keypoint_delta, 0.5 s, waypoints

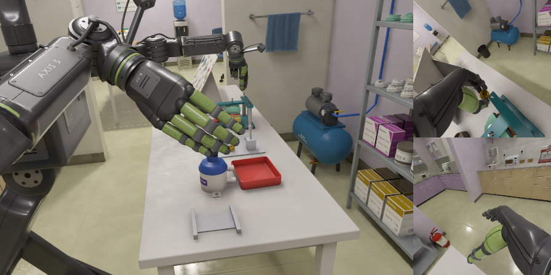R 7 168 444, 70 66 27, 36 0 -93, 96, tips 15 -12 123, 21 106 124, 4 106 125, -13 107 122, -28 104 102. L 133 348 1298, 1 100 -1, -22 -1 -97, 19, tips 15 -30 124, 24 -64 125, 6 -64 125, -10 -43 56, -22 -42 51. Base. Camera 497, -2 41 91, 100 6 0

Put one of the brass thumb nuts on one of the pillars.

R500500500t500500500i500500500r500500500 L505503496502500513496500485t501490497i499506498m500505498r500500500l500500500 B500499500
